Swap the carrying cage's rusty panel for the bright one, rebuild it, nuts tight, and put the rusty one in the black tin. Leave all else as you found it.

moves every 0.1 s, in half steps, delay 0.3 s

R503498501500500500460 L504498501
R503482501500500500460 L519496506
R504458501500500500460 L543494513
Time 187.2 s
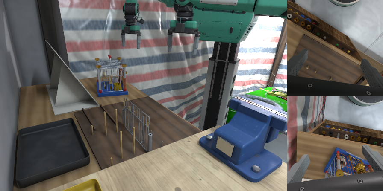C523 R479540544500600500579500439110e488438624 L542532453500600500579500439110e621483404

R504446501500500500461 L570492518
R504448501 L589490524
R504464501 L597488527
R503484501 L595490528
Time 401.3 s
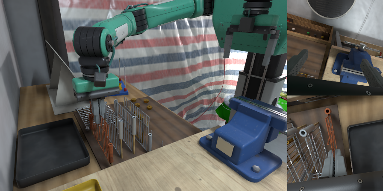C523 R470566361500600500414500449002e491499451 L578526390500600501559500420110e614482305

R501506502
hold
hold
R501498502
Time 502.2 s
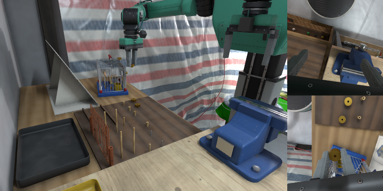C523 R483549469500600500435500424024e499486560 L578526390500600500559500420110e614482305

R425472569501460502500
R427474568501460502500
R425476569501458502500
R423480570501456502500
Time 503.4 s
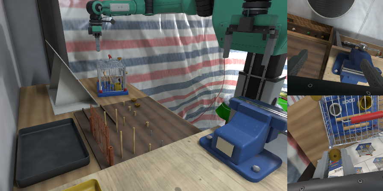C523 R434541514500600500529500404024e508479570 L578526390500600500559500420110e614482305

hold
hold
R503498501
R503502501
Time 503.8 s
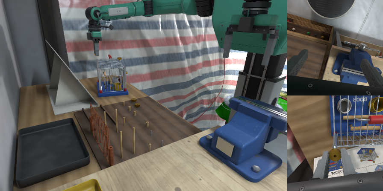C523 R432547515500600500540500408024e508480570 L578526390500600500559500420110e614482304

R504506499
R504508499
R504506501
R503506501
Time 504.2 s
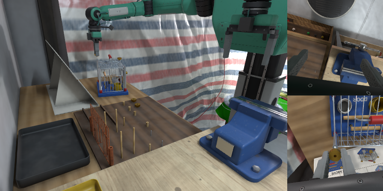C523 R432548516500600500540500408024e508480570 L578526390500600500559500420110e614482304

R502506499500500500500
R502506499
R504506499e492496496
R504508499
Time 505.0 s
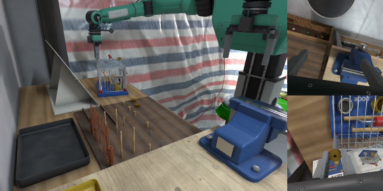C523 R432552516500600501540501408024e507480569 L578526390500600500559500420110e614482304

hold
R502502499
hold
R502502499500508500500
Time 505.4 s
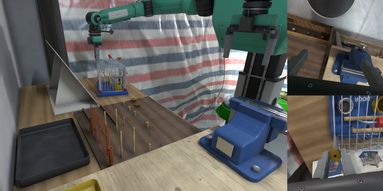C523 R432553516500600501540500408024e507481569 L578526390500600500559500420110e614482305

R502502499500550500500
R502502499500594500500
R502502499500612500500
R502502499500618500500
R502502499500618500500
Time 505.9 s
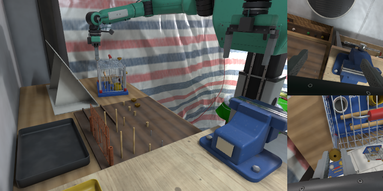C523 R432553516500600501516501401024e507481569 L578526390500600500559500420110e614482305

R502502499501620502500
R502502499501618502500
R502502499500618500500
R502502499500620500500
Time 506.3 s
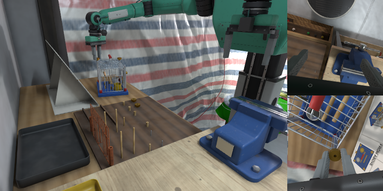C523 R432553516500600500434500425024e507481569 L578526390500600500559500420110e614482305

R502502499500618500500
R502502499500618500500
R502502499500618500500
R502502499500620500500
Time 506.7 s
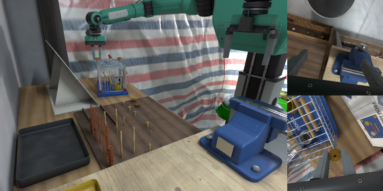C523 R432553516500600500400500505024e507481569 L578526390500600500559500420110e614482305

R502502499500618500500
R502502499502620499500e495496498
R502502499502620499500
R502502499500618500500
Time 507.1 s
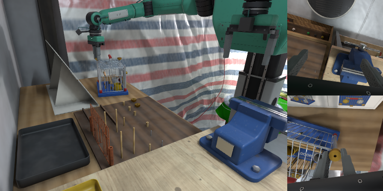C523 R432553516500600500440500580024e507481569 L578526390500600500559500420110e614482305

R502502499501618502500
R502502499501618502500
R502502499500618500500
R502502499500620500500
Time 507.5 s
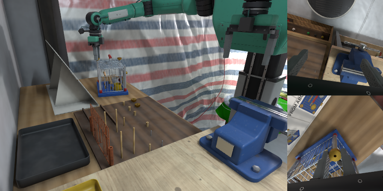C523 R432554516500600500526500597024e507481569 L578526390500600500559500420110e614482305

R502502499500618500500
R502502499500620500500
R502502499500620500500
R502502499500618500500
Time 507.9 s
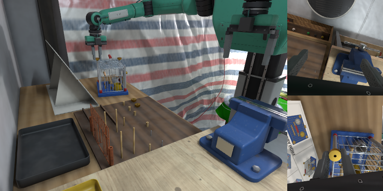C523 R432554516500600500591500541024e507481569 L578526390500600500559500420110e614482305

R502502499500612500500
R502502499500570500500
R502502499500524500500
hold
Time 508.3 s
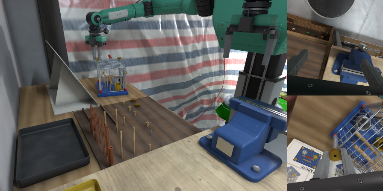C523 R432554516500600500589500455024e507481569 L578526390500600500559500420110e614482305

hold
R502498499
hold
hold
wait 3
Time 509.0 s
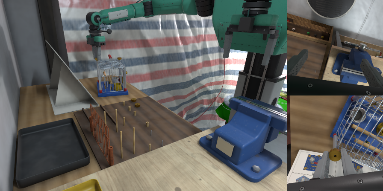C523 R432554516500600500578500438024e507481569 L578526390500600500559500420110e614482305

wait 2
R502500499500450500510
R502500499500400500508
R503500501500384500500
R504498501500382500500
R504498501500382500500
R504498499500382500500
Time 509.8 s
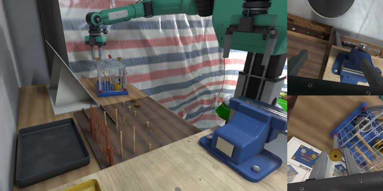C523 R432554516500600500598500481032e507482569 L578526390500600500559500420110e614482305

R504496499500382500500
R502496499500380500500
R502498499500380500500
R504498499500382500500
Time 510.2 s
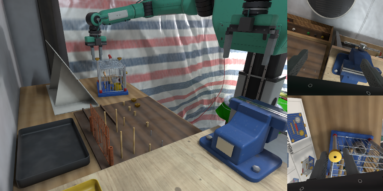C523 R432554516501600500577499564032e507482569 L578526390500600500559500420110e614482304

R504496501498382501500
R503496501498380501500
R503498501500380500500
R502498499500382500500
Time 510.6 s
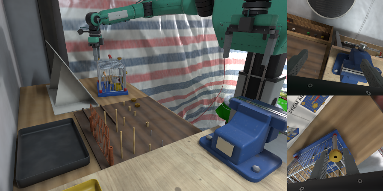C523 R432554515501600501497499600032e507482569 L578526390500600500559500420110e614482304

R502498499500384500500
R504496499500384500500e495496498
R504496499498380501500
R502496499498382501500
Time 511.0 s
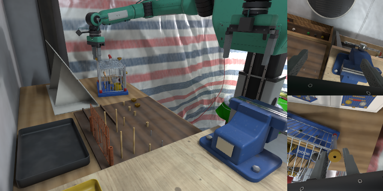C523 R432554516501600501420500560032e507482569 L578526390500600500559500420110e614482305

R504498501500382500500
R502498499500382500500
R502498499500380500500
R504498501500384500500
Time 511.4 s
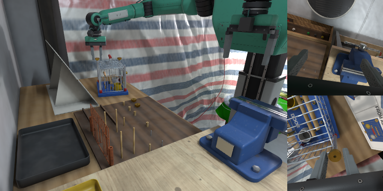C523 R432554516500600500403500475032e507482569 L578526390500600500559500420110e614482305

R504496501500382500500
R502496499500380500500
R502498499500382500500
R504498499500390500500
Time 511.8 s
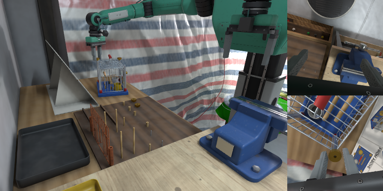C523 R432554516500600500459500409032e507482569 L578526390500600500559500420110e614482304

R504496499500432500500
R503496501500474500500
R503498501
hold
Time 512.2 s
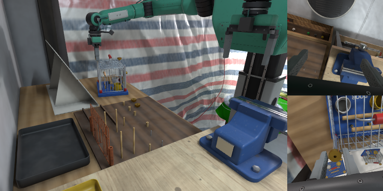C523 R432554516500600500539500408032e507482569 L578526390500600500559500420110e614482304

R504498499500510500484
R504496499500550500500
R502496499500594500500
R502496499501616502500
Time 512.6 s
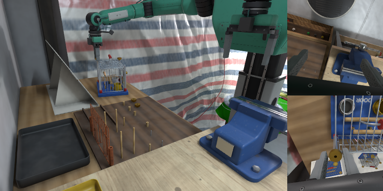C523 R432554516500600500543500410032e507482569 L578526390500600500559500420110e614482305

R502496499503620501500e494498496
R502496499500618500500
R502496499500618500500
R504496501500620500500
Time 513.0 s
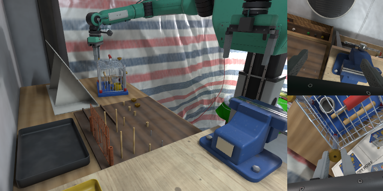C523 R432554516500600500475500403024e507482569 L578526390500600500559500420110e614482305

R504496501501618502500
R502496499501618502500
R502496499500618500500
R502496499500618500500
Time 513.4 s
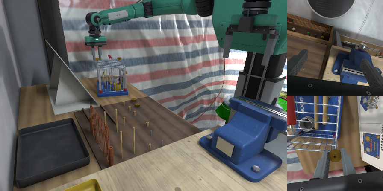C523 R432554516500600500409500459024e507482569 L578526390500600500559500420110e614482305

R502496499500620500500
R502496499500620500500
R502496499500618500500
R502496499500620500500
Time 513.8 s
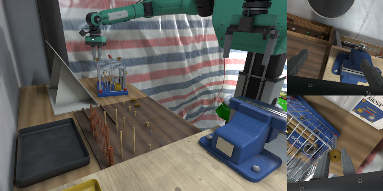C523 R432554516500600500411500546024e507482569 L578526390500600500559500420110e614482305

R503496501500618500500
R503496501502618499500e495496498
R502496499502618499500
R502496499503618501500
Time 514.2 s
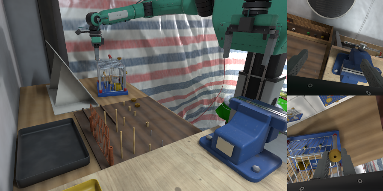C523 R432554516500600500481500598024e507482569 L578526390500600500559500420110e614482304

R504496501501616502500
R504496501501618502500
R504496501500618500500
R504496499500618500500
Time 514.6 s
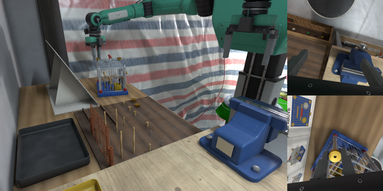C523 R432554516500600500565500576024e507482569 L578526390500600500559500420110e614482304

R504496499500616500490
R504496499500620500500
R504496501500612500500
R504496501500570500500
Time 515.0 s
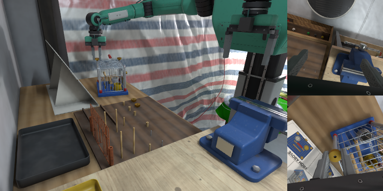C523 R432554516500600500600500498023e507482569 L578526390500600500559500420110e614482304

R504496501500526500500
hold
hold
R504496499500450500510
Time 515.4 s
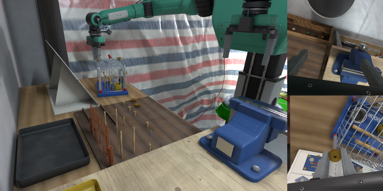C523 R432554516500600500578500438023e507482569 L578526390500600500559500420110e614482304

R504496499500400500509
R504496499500382500500
R502498499500380500500
R502498499500382500500
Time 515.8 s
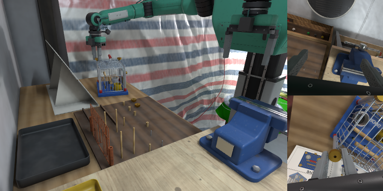C523 R432554516500600500591500459033e507482569 L578526390500600500559500420110e614482304

R503498501500382500500e495496498
R504498501500382500500
R502496499500380500500
R504498499500380500500
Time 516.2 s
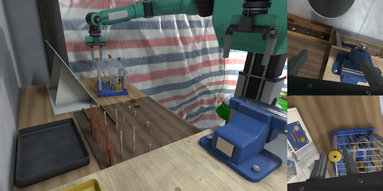C523 R432554516500600500589499546032e507482569 L578526390500600500559500420110e614482305

R502496499500382500500
R503496501500382500500
R504498501498382501500
R504498499498384501500
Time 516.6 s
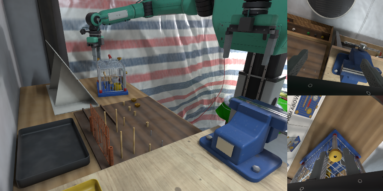C523 R432554516500600501519499598032e507482569 L578526390500600500559500420110e614482305

R502496499500380500500
R502496499500382500500
R504498499500382500500
R504498499500382500500
